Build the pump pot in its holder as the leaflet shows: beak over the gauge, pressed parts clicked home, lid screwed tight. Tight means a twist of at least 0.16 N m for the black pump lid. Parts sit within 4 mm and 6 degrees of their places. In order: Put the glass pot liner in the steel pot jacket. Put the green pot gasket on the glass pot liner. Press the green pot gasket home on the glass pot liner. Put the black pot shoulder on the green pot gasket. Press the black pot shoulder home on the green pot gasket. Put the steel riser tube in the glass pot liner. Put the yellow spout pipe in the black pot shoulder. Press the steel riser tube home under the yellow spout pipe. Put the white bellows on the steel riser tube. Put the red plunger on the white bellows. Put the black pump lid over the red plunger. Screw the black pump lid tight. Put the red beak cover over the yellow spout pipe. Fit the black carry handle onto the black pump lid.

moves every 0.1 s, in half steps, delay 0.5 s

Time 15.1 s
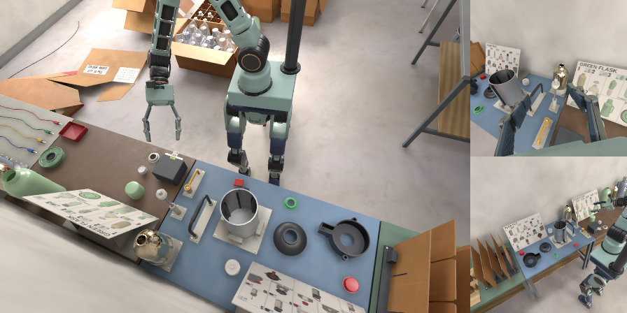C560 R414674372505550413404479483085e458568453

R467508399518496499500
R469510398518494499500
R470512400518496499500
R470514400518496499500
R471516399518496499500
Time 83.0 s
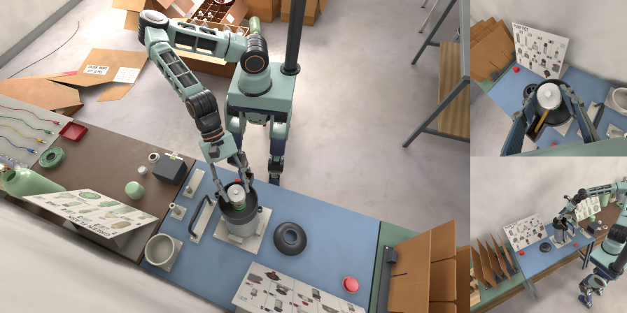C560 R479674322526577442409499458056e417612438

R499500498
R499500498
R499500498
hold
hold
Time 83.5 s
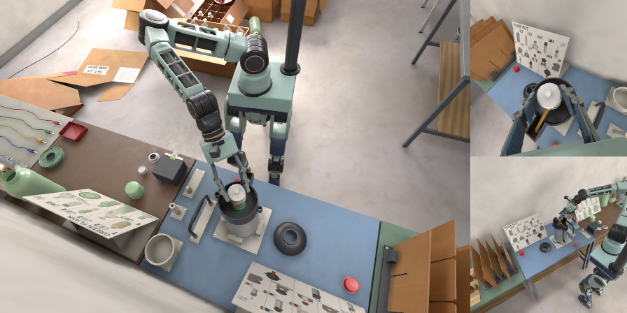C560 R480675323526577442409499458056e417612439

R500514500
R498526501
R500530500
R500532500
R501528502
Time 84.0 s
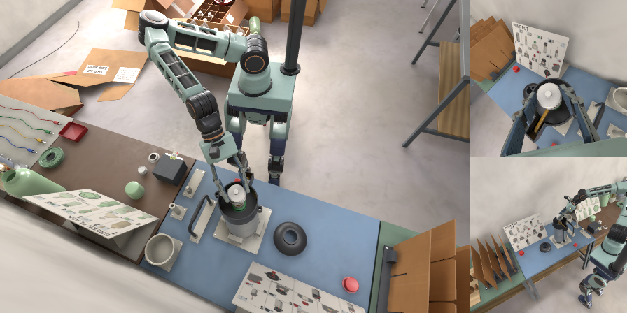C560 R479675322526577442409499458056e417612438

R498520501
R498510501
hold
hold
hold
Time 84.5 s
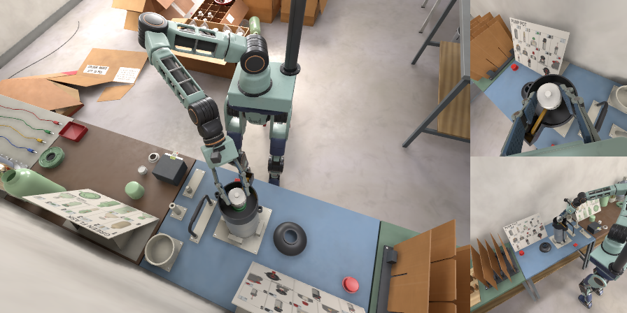C560 R479682322526577442409499458056e417613437

hold
R501500502
hold
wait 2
R500500500500500500528
hold
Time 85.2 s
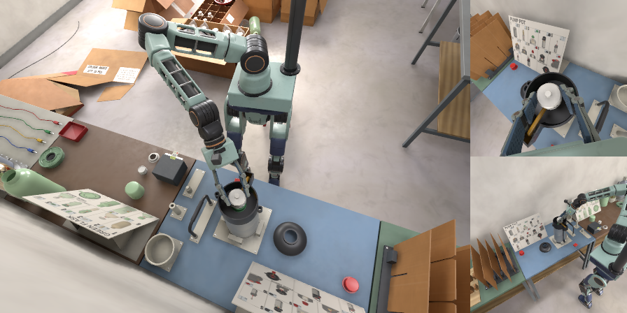C560 R479684322526577442409499458056e416614437

hold
hold
hold
hold
hold
hold
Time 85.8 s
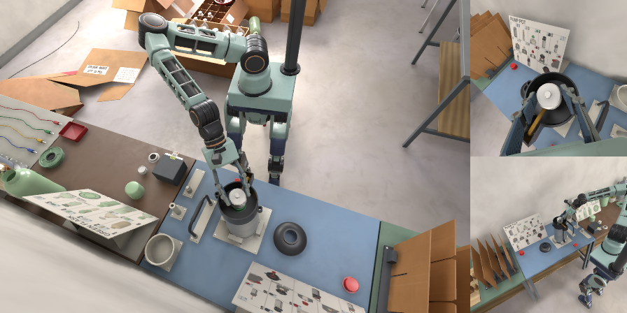C560 R479684322526577442409499458063e416614437

R499486503
R498472504e502496511
R499462503e502494508
R508456498e505488501
R524464486e512480481
R543476470e518478455
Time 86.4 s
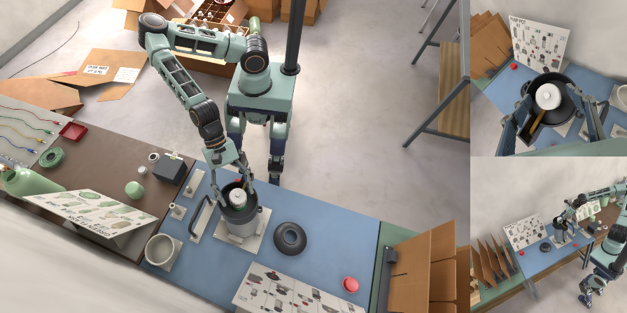C560 R479684323526577442409499458084e416614437

R563496457e526476429
R577514449500502500497e536476414
R584524446
R585534448500500500494
R581540453
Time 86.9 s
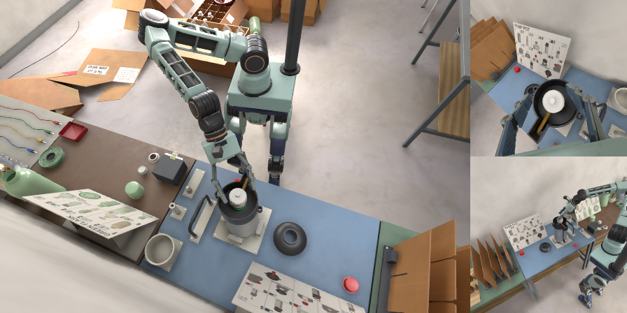C560 R483674321526577442409499458084e418610437

R582548455498500501496e545510409
R580550458
R581554460499500498496
R580558463
R580558463498500501496e550544423
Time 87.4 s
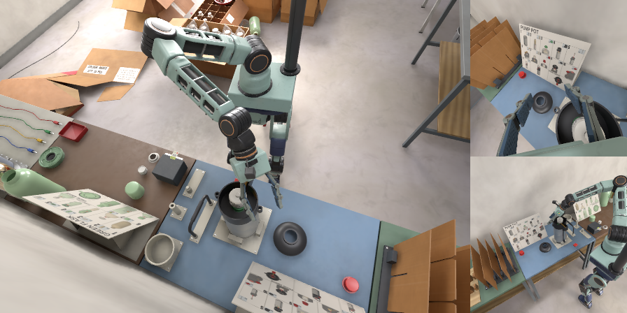C560 R504680307526577442409500459078e428605414

R579558465498500501500e554550425
R579560465e557552430
R578560464e561554434
R577560465e564554442
R577560465e567556447
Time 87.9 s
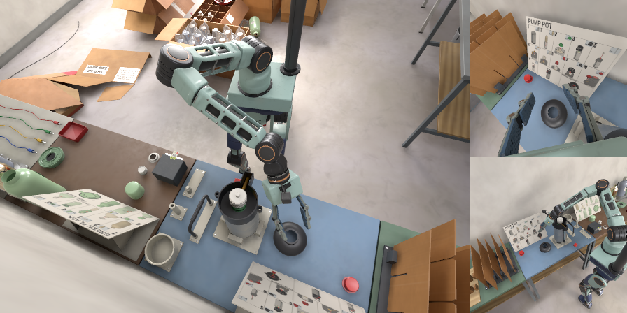C560 R526694296526577442409500459068e442610390

R577562462e570558453
R575562461e569560460
R572564461
R568568458
R564570458497498499500
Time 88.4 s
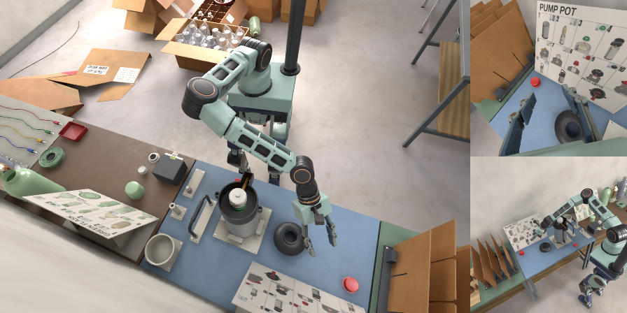C560 R548710286526577442409500459066e458624371

R550568462
R533560469
R519548477
R508534486
R503518494
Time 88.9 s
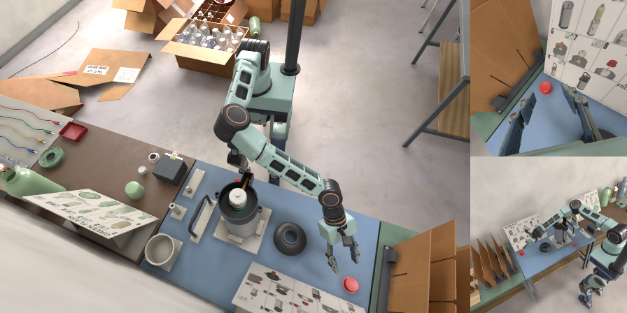C560 R569727274526577442409500459066e479640360

hold
hold
R500510496
R504522491
R508538486
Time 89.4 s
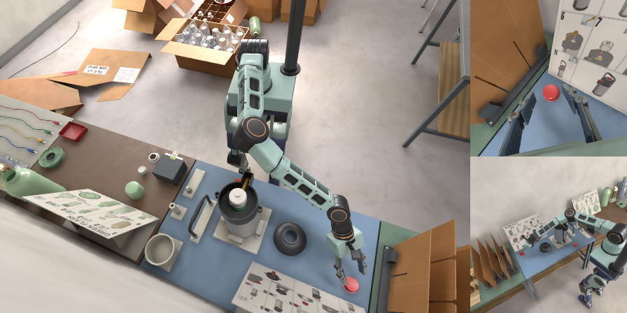C560 R576740268527577442409500458066e492652357

R508544482
R508546482
R507540484
R506530490
R503520494
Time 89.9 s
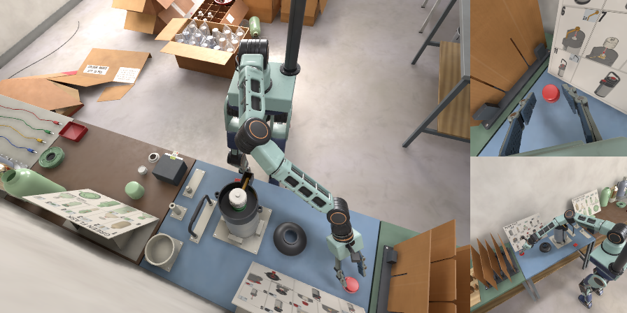C560 R577743266527577442409500458066e494655357

R502510496
hold
hold
R500500500500500500471
hold
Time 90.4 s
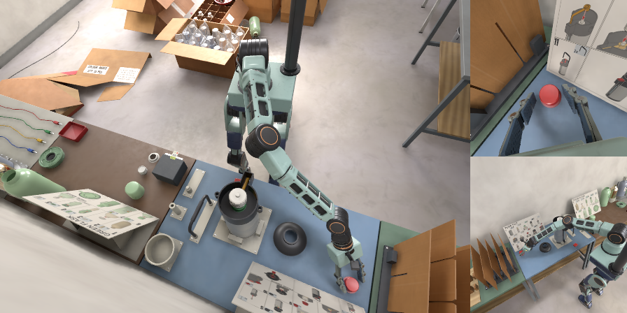C560 R578754262527577442409500458066e502663358

R500500500
hold
hold
hold
hold
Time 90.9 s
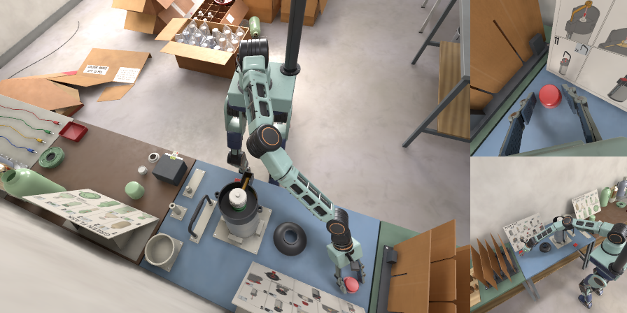C560 R579755262527577442409500458061e503665358

hold
R500486500
R498470501
R491450505
R483434510e458454495
R465424520e436444498
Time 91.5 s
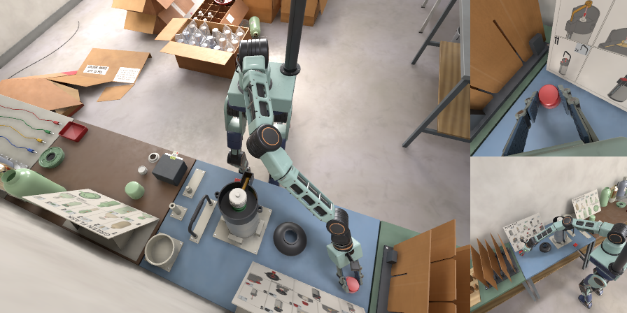C560 R579755262527577442409500458045e503665358

R451422531
R440424537
R434426541
R432430542e421436523
R433432544e422442529
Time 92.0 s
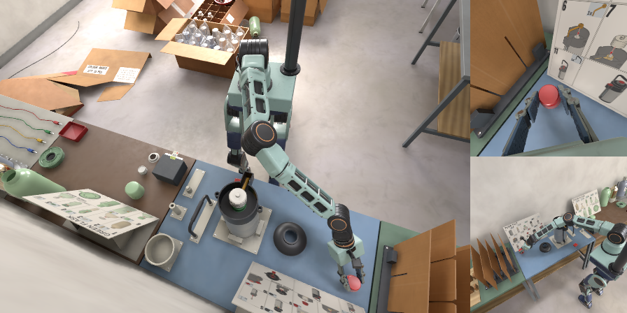C560 R577744263527576441409500458045e497657357

R433432544e428440535
R432432542e429440541
R430432543e432442546
R430434543
R428432544
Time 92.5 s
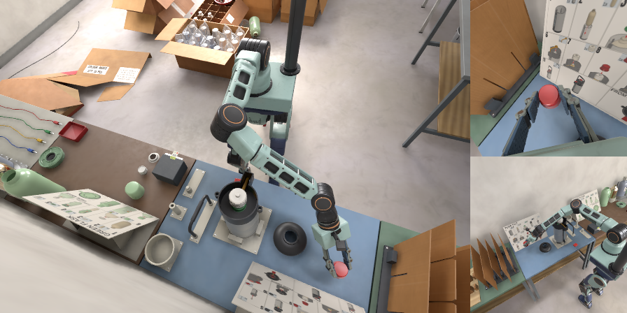C560 R560723273527576441409500458045e475639361

R430432543
R430434543e445448569
R428436544e445456573
R427438545e450458577
R425438546e452460585
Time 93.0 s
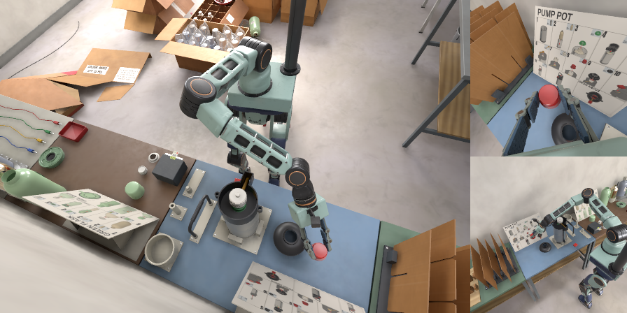C560 R541705285527576441409499458045e455622374

R426444548e453470587
R424446549e453480590
R420450549e452490593
R418454550500502500500e453500594
R416460551
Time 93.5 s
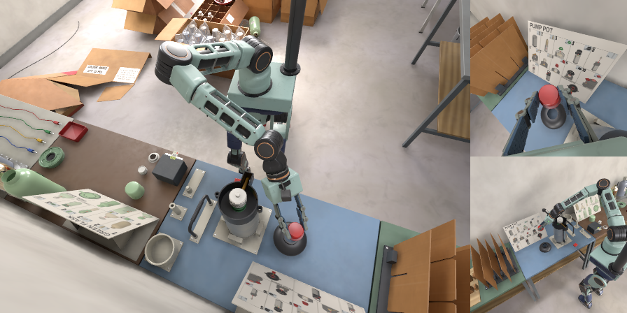C560 R522687298526576441409499458045e440608394

R416468551
R423478547
R435488540
R453502527
R471508517
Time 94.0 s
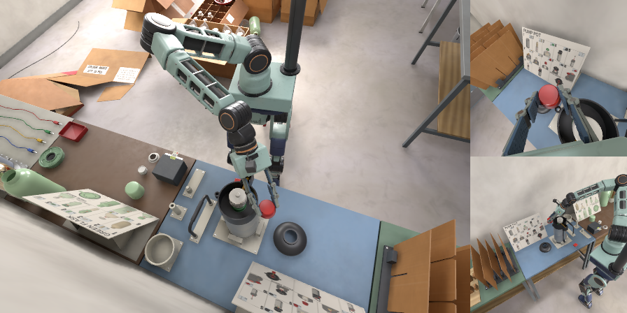C560 R500673312526576441409498459045e427603419

R487508505
R497502502
R500500500
hold
hold
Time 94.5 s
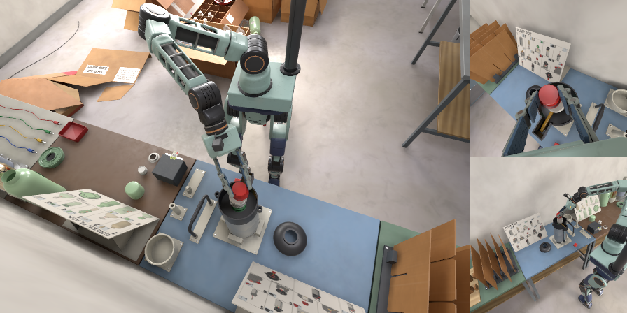C560 R482668323525576441409498459045e419608440

R500508500
R500516500
R500518500
R500518500
R500518500
R500518500
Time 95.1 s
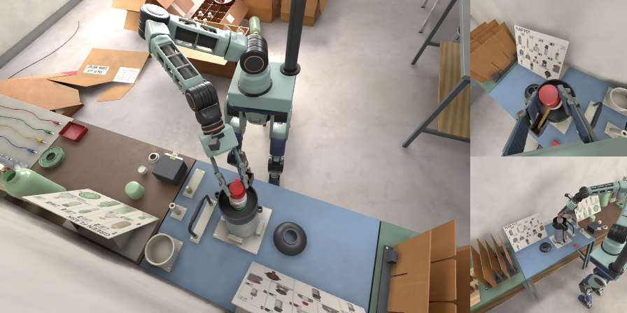C560 R480669324525577441409498459045e418609441

R500518500
R500516500e494514497
R497508495e494514494
R494504490e498506489
R497502490e499502491
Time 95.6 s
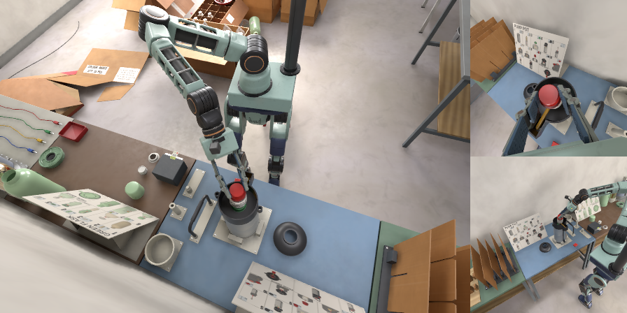C560 R480674324525576441409498459045e418610441

Re501500497
hold
hold
R500500500500500500529
hold
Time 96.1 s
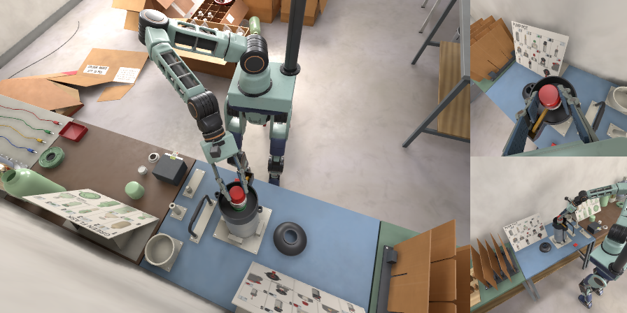C560 R479677323525576441409498459045e417612439

hold
hold
hold
hold
hold
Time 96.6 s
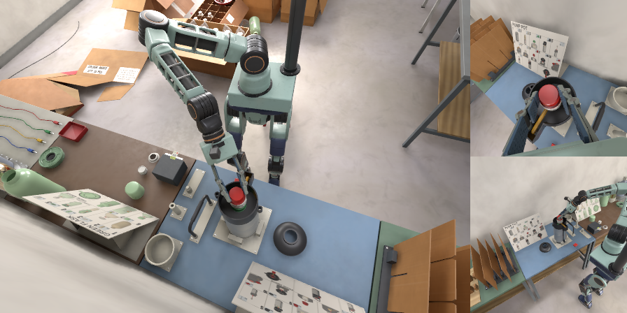C560 R479677322525576441409498459048e417612439

hold
R499486503
R499472503
R499464503
R503466498
R518478483503498501500
R535494468
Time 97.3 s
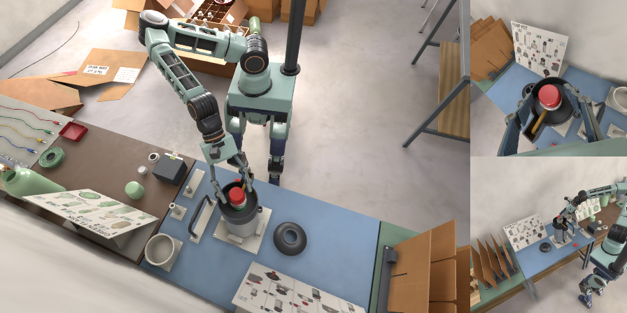C560 R479677322525576441409499459074e417612439

R552516454507496505500
R565532448514494508504
R573548451519492512500
R573562458521492516505
R570570469522492515500
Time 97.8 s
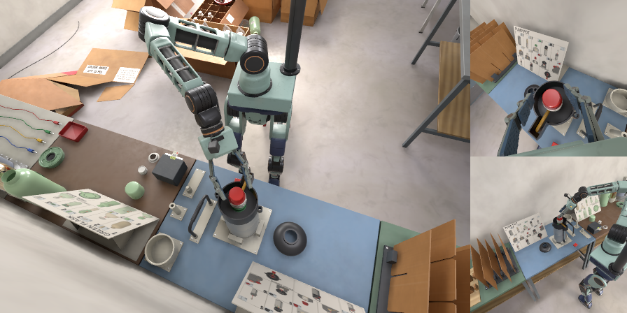C560 R481669322526577441409499458074e418609438

R569576476521490513504e559522394
R565582485521490513500e558532401
R564584491522492515500e564536407
R560584493521492516500
R559590494521490516500
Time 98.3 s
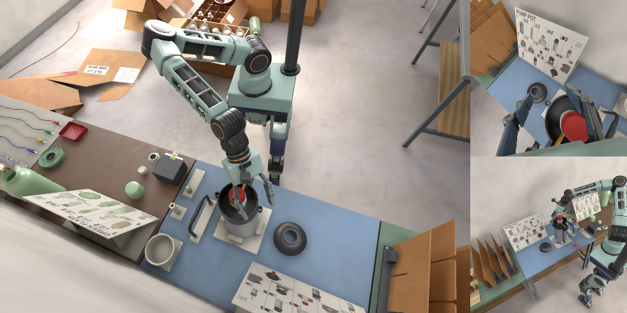C560 R498679309522586455412497453082e430605409

R552590493520490514500
R547590493521490513500
R536584495519492512500
R526574497515494510500
R512554497509496508500
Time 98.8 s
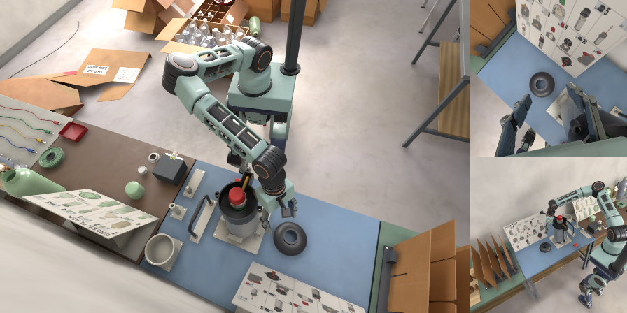C560 R516702305513596477417498444086e448614382

R504536500506496506500
R501518502
R500504500500500500500
hold
hold
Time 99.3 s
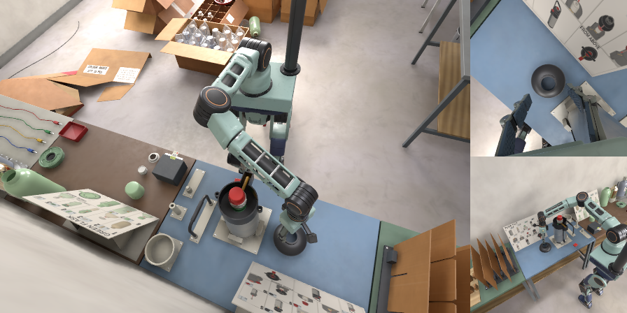C560 R527725303502600497422500437086e467630365

R500512500
R500526500
R500544500
R502554499e503536494
R500554500
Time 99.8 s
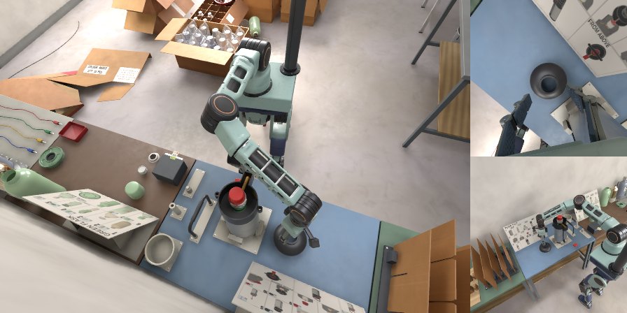C560 R528730303500600500423500436086e471633363

R500546500
R500534500
R500524500
R500512500
hold
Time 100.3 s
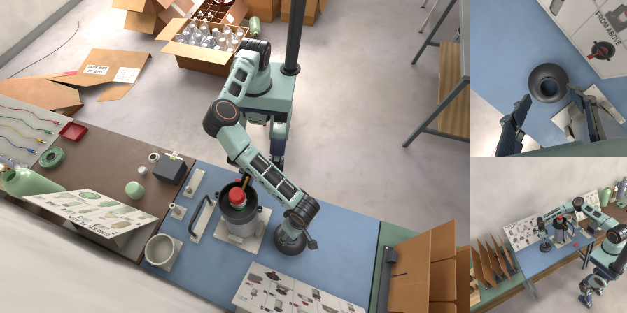C560 R528739303500600500423500436086e472639362

hold
R500498500500500500462
hold
R500500500
hold
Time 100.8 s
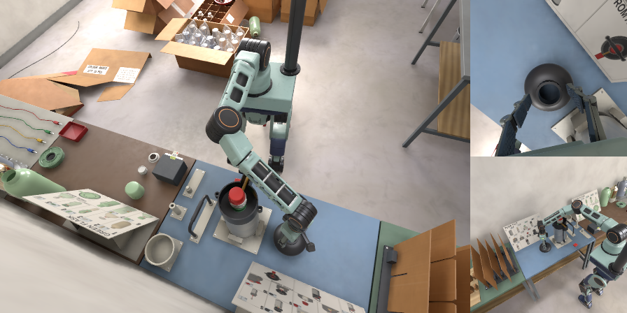C560 R528747303500600500423500436086e473644361

hold
hold
hold
hold
R500488500
